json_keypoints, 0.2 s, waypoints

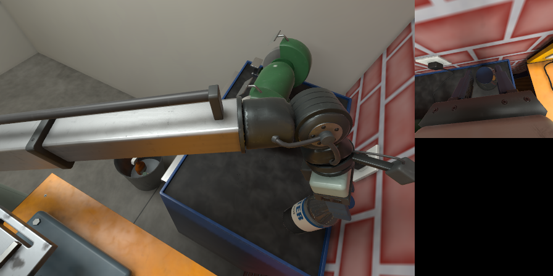R 491 -1078 1113, 0 -64 -77, -100 0 0, 49. Camera 268 -871 1488, 49 20 -85, 46 -89 6
{"arm": {"points": [490.9, -1000.9, 1205.0, 525.8, -1078.0, 1113.1, 456.4, -1078.2, 1113.1]}}

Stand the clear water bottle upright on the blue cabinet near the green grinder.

{"arm": {"points": [490.2, -1000.9, 1205.7, 533.5, -1078.0, 1113.9, 447.8, -1078.3, 1113.8]}}
